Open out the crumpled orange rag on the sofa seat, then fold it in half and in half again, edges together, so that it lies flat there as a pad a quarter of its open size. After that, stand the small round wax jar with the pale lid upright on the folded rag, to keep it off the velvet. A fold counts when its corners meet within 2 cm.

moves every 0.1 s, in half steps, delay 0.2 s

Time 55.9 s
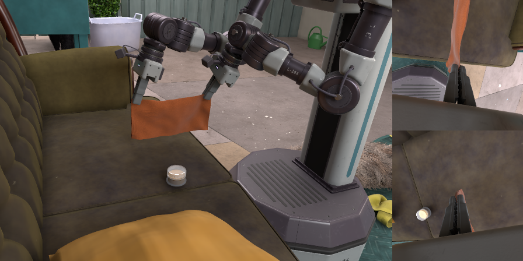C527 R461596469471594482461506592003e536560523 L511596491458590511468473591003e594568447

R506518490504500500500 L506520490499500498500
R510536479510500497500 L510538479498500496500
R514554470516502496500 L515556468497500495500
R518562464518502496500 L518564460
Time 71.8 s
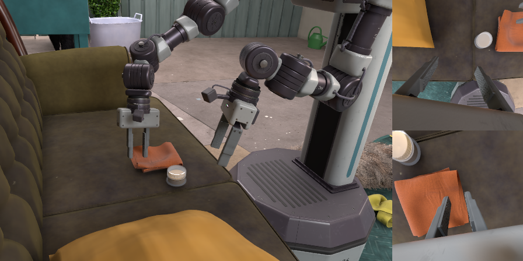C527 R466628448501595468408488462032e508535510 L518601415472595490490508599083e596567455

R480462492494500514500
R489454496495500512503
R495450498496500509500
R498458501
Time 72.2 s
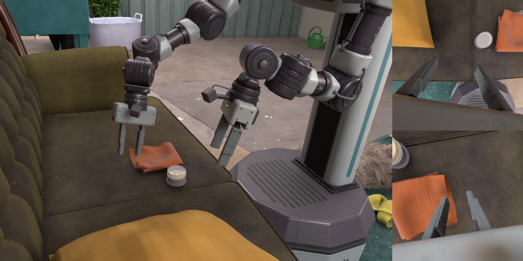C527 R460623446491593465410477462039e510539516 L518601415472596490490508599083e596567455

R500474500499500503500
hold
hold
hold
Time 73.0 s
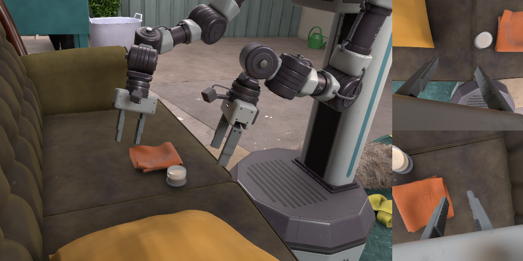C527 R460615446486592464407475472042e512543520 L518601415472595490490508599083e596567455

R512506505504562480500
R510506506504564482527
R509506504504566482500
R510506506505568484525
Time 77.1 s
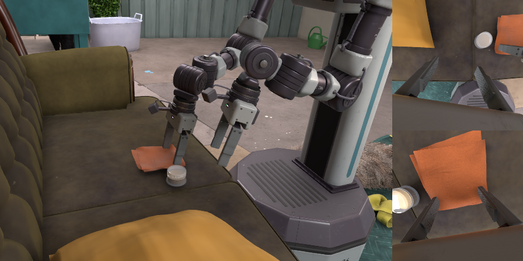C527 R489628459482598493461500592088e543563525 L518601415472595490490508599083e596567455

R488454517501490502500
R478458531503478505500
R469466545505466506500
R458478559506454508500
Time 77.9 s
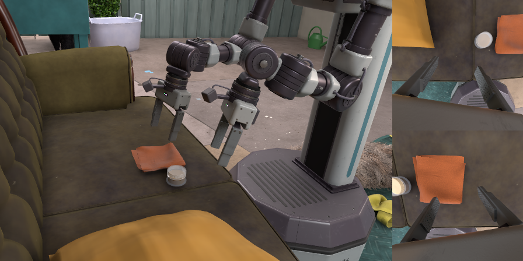C527 R480615472479597491435493575088e544564531 L518601415472595490490508599083e596567455

R452490569511448513500
R458492559510454511500
R467494546508464507500
R479496526504480504500
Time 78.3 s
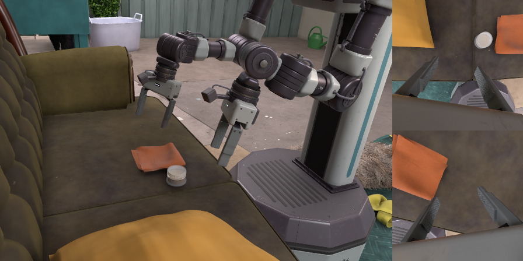C527 R470612486475596489412482545088e543564535 L518601415472595490490508599083e596567455

hold
hold
hold
hold
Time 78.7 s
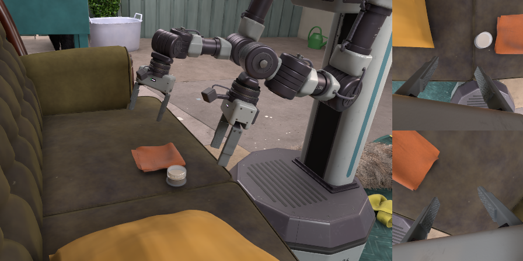C527 R465611492473596488407478529088e542564537 L518600415472595490490508599083e596567455

R503506487499506498491
R504512471497512495477
R506518454494518492500
R506520445493520490468
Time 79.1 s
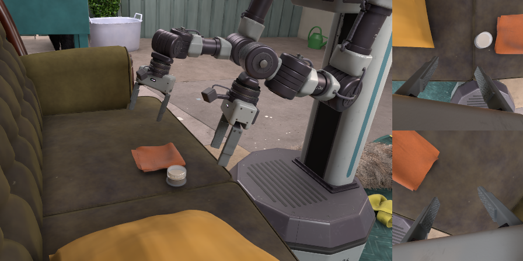C527 R465612491474596488407478530087e541564537 L518600415472595490490508599083e596567455

R510520439493522490500
R509520437492524488470
R511522436492526488500
R509522437494526487474
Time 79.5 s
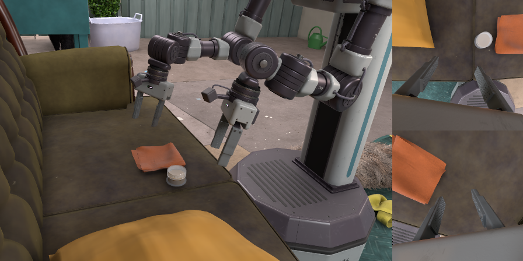C527 R466615481478597487411486543055e538562532 L518600415472595490490508599083e596567455

R510524439495524489500
R508526445496522491486
R507530456496518493500
R504532467497514495500
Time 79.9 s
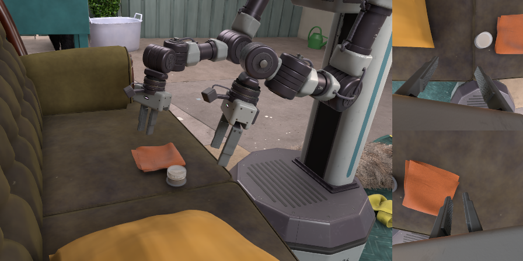C527 R468620469484598486419495558020e534559525 L518601415472595490490508599083e596567455

R503538483496508497500
R503540492
R502538499
R500528500500500500500
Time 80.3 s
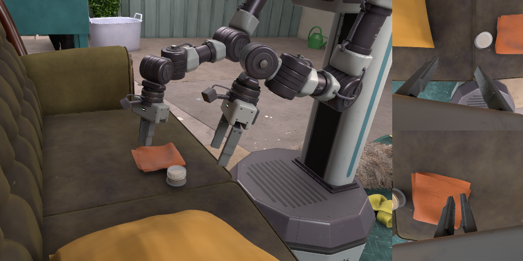C527 R469626461487598486425500566014e531556520 L518601415472595490490508599083e596567455

R499516498
R498506496
R496502496
R495502494
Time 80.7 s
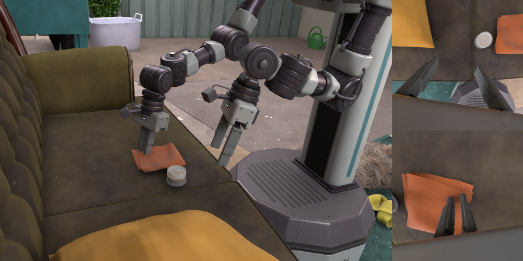C527 R469632461487598486425500567014e530556519 L518601415472595490490508599083e596567455

R495502494
R497502495
R498502496
hold
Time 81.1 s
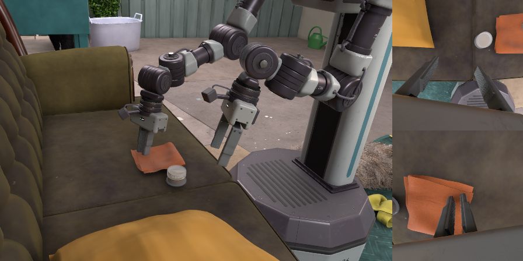C527 R468632460487598486425500567014e529554518 L518601415472595490490508599083e596567455

hold
hold
R500488500
R499474503
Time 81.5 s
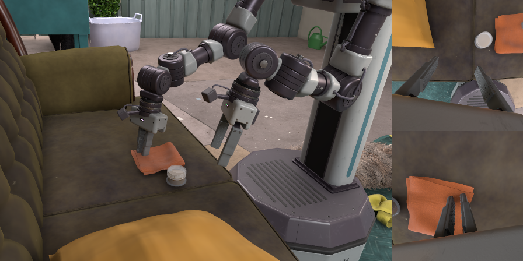C527 R468632460487598486425500567014e528554517 L518601415472595490490508599083e596567455

R498460510501496502500 L494504505
R499456521502492504504 L487510509502500499496
R498458541504486507500 L471518519503498496500
R496460563505478511507 L457526526504498496494
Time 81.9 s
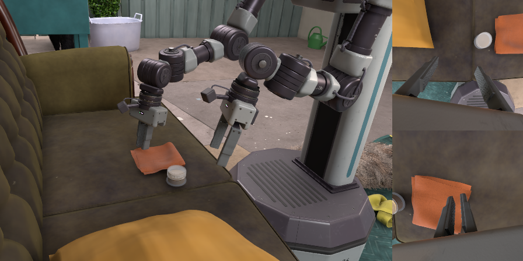C527 R467626461486598486424499565014e530555518 L518601416472596490490508599083e596567454

R495466583506470513500 L444532535506496495500
R492468596507466514506 L435538539507496496496
R492472600510466515500 L434540542506496495500
R494474595510468515504 L437538540506496495500
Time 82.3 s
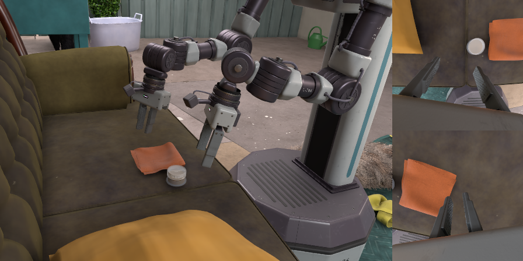C527 R467618474481597486415491552025e534560527 L508606421476597493488504599075e592567448

R494478581509472513500 L444530535507496496500
R496484564510478511500 L455524527505498497500
R498490537505486506500 L475514517
L490506507502500499500
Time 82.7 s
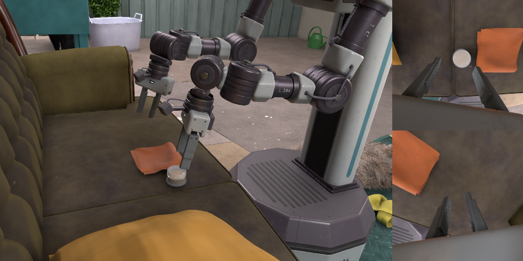C527 R465612491474596487408480533031e541564536 L496613428480598496485501599072e582564441

R501500502500500500500
hold
R500502500
hold
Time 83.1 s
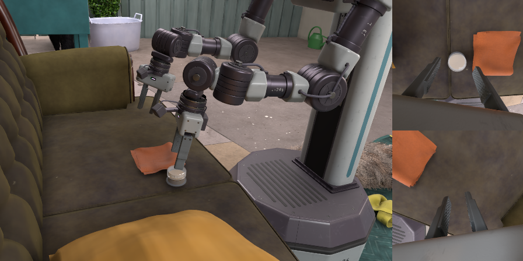C527 R465611494473596488407478529031e543564537 L494614430481598497485500599072e579563441

hold
R499500498
L500500500
hold
R501502497
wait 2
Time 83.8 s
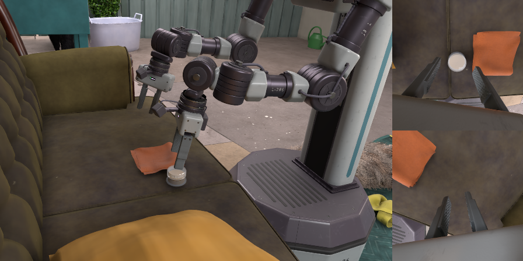C527 R465611494473596488407478529031e542564537 L494614430481598497485500599072e579563441

L501514502501500502497
L501526502501500502495
L503540501500500500500
L500544500
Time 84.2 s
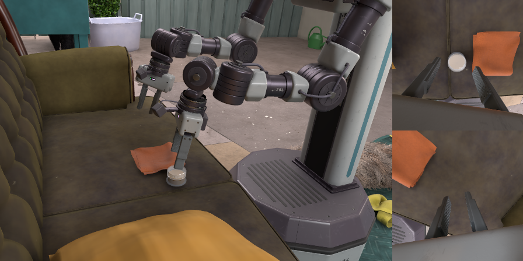C527 R465611494473596488407478529031e542564537 L494615430480598497485500599071e579563441

L500544500
L500542500
L500536500
L500530500500502500491
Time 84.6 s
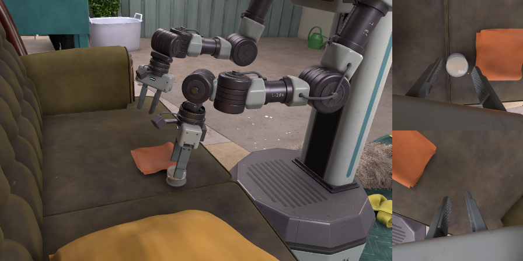C527 R465611494473596488407478529031e542564537 L494623430480598497485500599067e580563437

L500518500
L501510502500500500484
L501504502
L500504500501500502489
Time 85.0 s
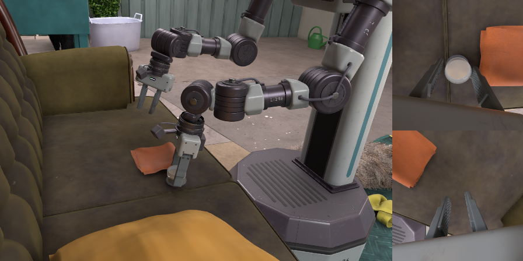C527 R465611494473596488407478529031e542564537 L494629430481598497486500599056e579563435

L500506500
L500506500500500500500
hold
L500506500500500500490
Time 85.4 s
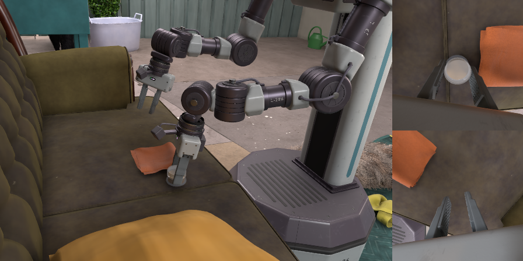C527 R465611494473596488407478529031e542564537 L494629430480598498486499599049e579563435

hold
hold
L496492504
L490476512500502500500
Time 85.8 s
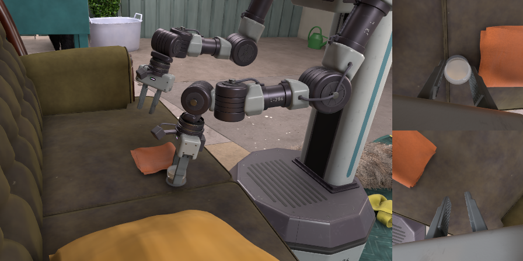C527 R465611494473596488407478529031e542564537 L494629430480598497485500599048e579563435

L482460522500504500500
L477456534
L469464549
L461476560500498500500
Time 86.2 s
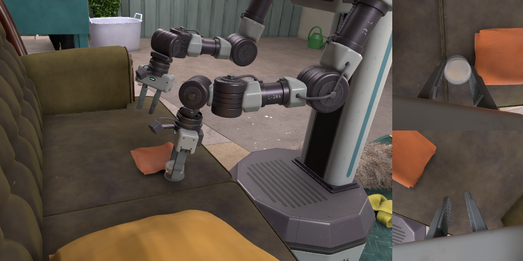C527 R465611494473596488407478529031e542564537 L492625432480598498487500599049e578562437

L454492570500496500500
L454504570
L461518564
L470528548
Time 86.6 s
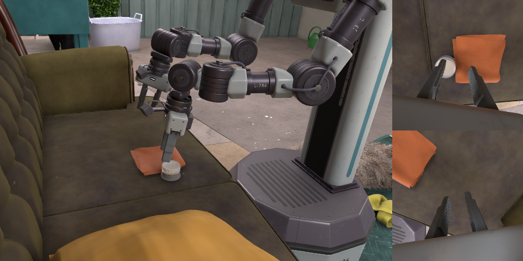C527 R465611494473596488407478529031e542564537 L484619443481598497486500599049e570560441

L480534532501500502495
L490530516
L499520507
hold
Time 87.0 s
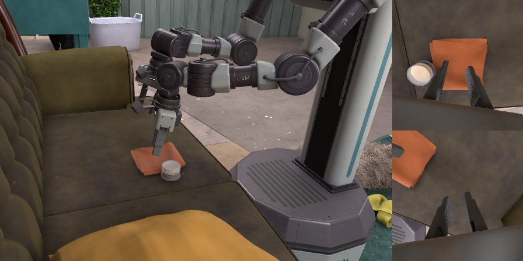C527 R465611494473596488407478529031e542564537 L478624454480598497485500599040e563555444

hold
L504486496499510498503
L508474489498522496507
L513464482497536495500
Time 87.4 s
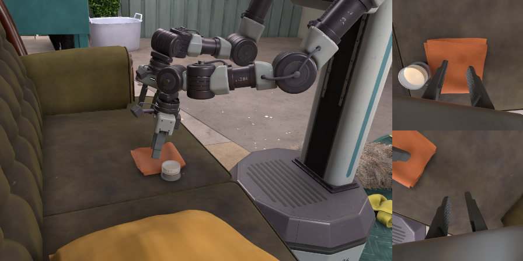C527 R465611494473596488407478529031e542564537 L477626455480598497485500599041e562555444

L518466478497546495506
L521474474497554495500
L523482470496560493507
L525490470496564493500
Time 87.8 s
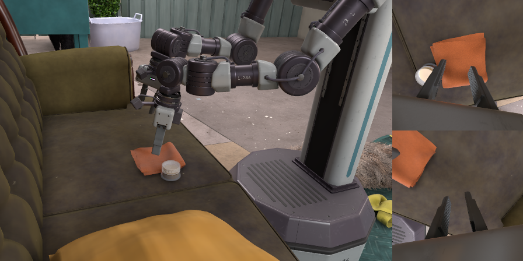C527 R465611494473596488407478529031e542564537 L479620452483598500507502600052e563556443

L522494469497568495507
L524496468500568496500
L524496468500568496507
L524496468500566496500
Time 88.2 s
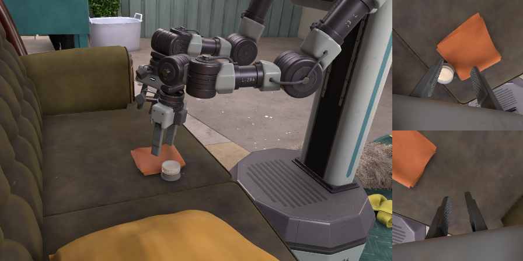C527 R465611494473596488407478529031e542564537 L484617445488599505554503584065e563555440

L521496470501564497505
L519498475502554499500
L515498481502544499500
L510500488502524499500
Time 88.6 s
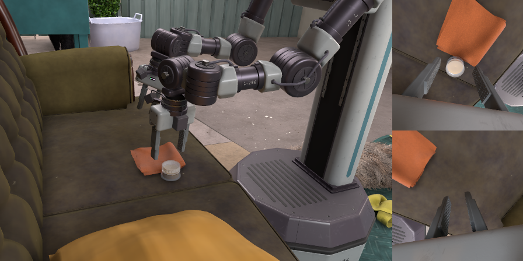C527 R465611494473596488407478529031e542564537 L488616439493599509583501556075e561554438

hold
hold
hold
L500512500
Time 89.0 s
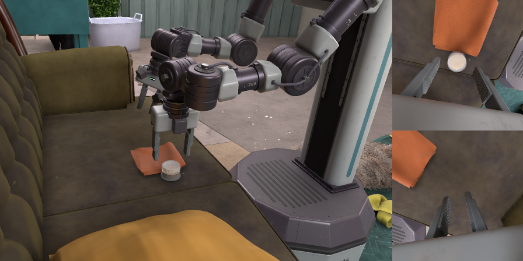C527 R465611494473596488407478529031e542564537 L490616437495599512592500538075e559552437

L502522499500500500497
L502534499
L502538499
L502542499
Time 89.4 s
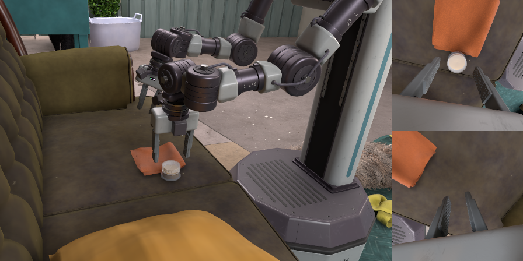C527 R465611494473596488407478529031e542564537 L490618437495599511592500538074e559552435

L502540499
L500536500
L500528500498500501489
L502518499
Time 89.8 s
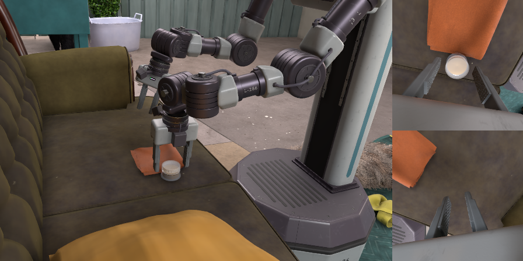C527 R465611494473596488407478529031e542564537 L491626436496599511592500538072e561552430

L502510499500500500480
L502506499
L500506500500500500484
L501506502
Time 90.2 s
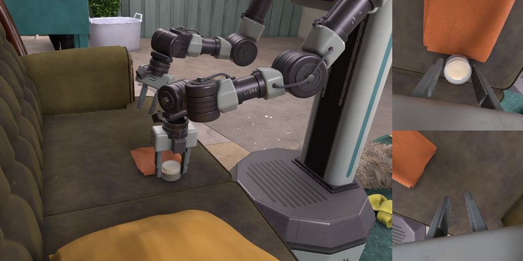C527 R465611494473596488407478529031e542564537 L491629436496599511592500538057e561552430

L501508502500500500490
L501508502501500502490
L501510502
hold
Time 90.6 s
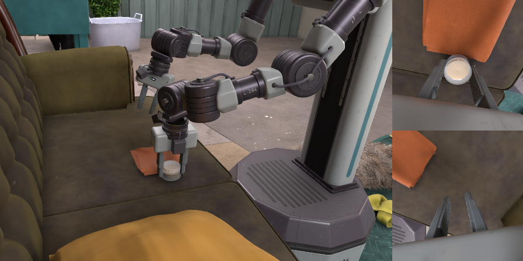C527 R465611494473596488407478529031e542564537 L491630436496599511592500538050e560552430

hold
L501498502
L501484502
L495468507
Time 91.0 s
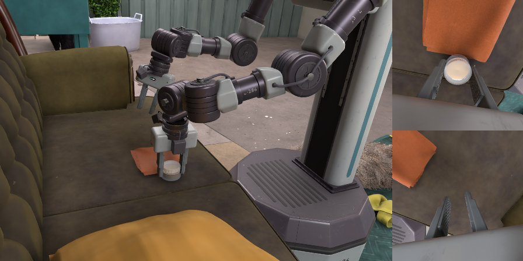C527 R465611494473596488407478529031e542564537 L491630436496599511592500538049e560552429

L488460517
L478464536
L467474550
L461490560
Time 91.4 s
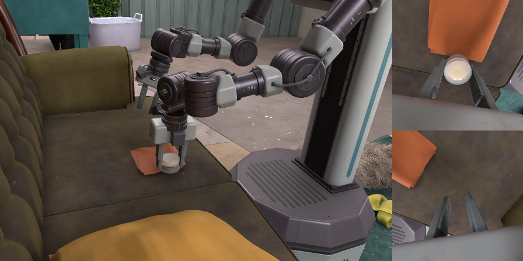C527 R465611494473596488407478529031e542564537 L488623440495599511592501538049e559552433

L459502561
L466516553500500500500
L473524540
L484532526
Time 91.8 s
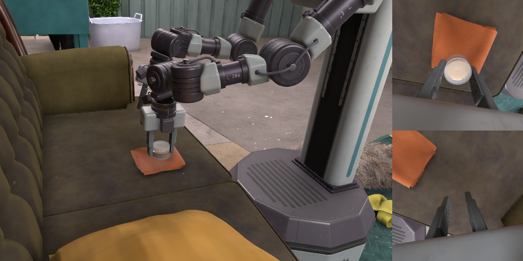C527 R465611494473596488407478529031e542564537 L481623451496599511592500538049e551547437

L490532516
L497526504
L498518501
L500510500
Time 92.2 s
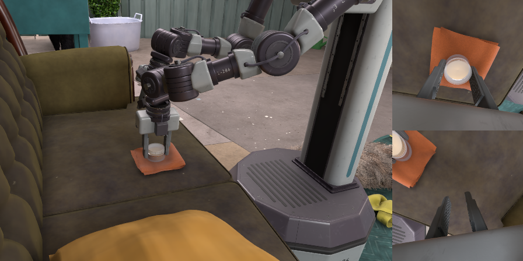C527 R465611494473596488407478529031e542564537 L478628455496599511592500538049e548544439

hold
hold
hold
L502504499500500500510
L502500499
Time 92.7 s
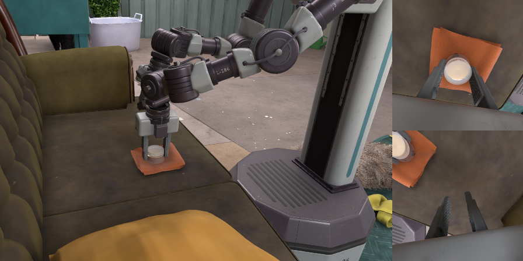C527 R465611494473596488407478529031e542564537 L478629455495599511592500538049e547543439

L504498498500500500512
L502494499
L502494499500500500508
L502494499
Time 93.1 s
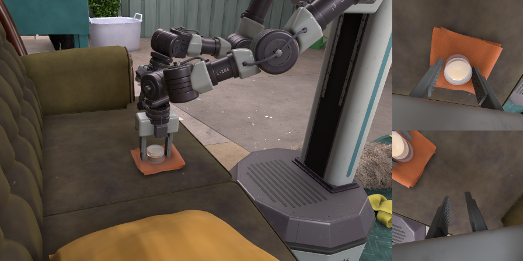C527 R465611494473596488407478529031e542564537 L478629455495599511592500538063e548543439

L502494499500500500506
L502484499
R502500499500500500503 L504468498500500500503
R503498501500502500500 L506452495500496500500
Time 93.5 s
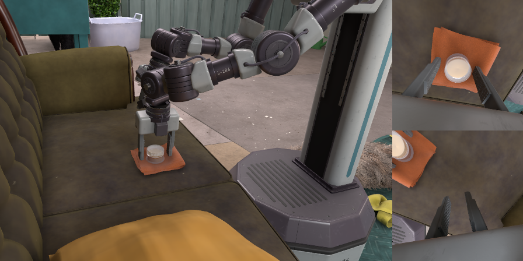C527 R465611494473596488407478529031e542564537 L478627455495599511592500538073e548544439

R506494504500504500512 L513442489499492503505
R513486507497508499500 L521434480497482504500
R517480512497510499500 L530436471496474504500
R513484509497508499500 L526460476496478504500e520516521
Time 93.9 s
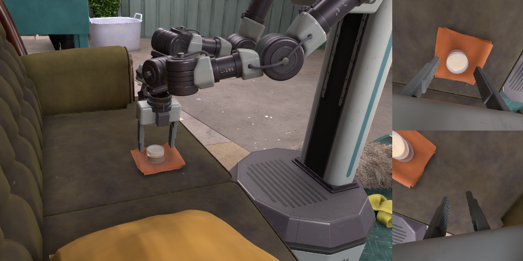C527 R465610495473596488407478531043e544565536 L480617453494599510591501542081e553549441

Le493494495
R500502500500502500500 Le473478473
R500502500 L499502498e469472469
Le471470465
